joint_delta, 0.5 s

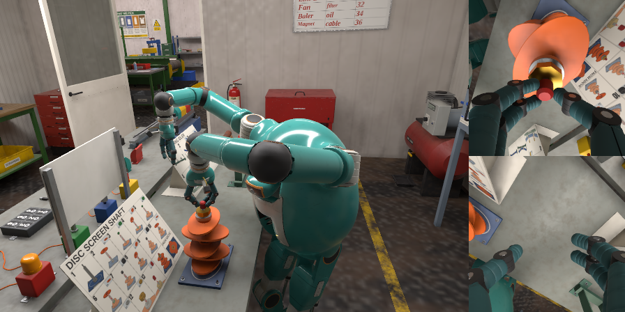R joints 95 99 -67 117 111 -96 131, 362 -356 1098, 1 0 -100, 1 -100 0, 59, tips 0 -39 146, 12 37 147, -12 37 146. L joints 116 43 -84 108 114 -67 -105, 359 -42 1046, -6 -23 -97, 98 -18 -2, 14, tips 0 16 145, 12 -17 146, -12 -14 147. Torso joints 478. Base. Camera 678 806 1580, -43 -82 -38, -88 48 -4

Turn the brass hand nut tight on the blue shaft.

R499500499500500500500501t500499500i500500500m500500500 L500500501499502499499521t500511500i500492500m500489499 B500500500
